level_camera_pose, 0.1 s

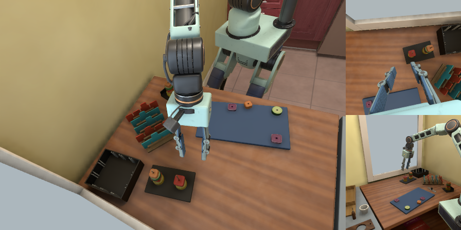R -39 504 236, -7 96 -27, -97 0 24, 51. Base. Camera 689, -15 80 59, 98 19 0
R490626309493596473403500524051 B500500500

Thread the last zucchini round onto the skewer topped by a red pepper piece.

R501626316494596474403500523051
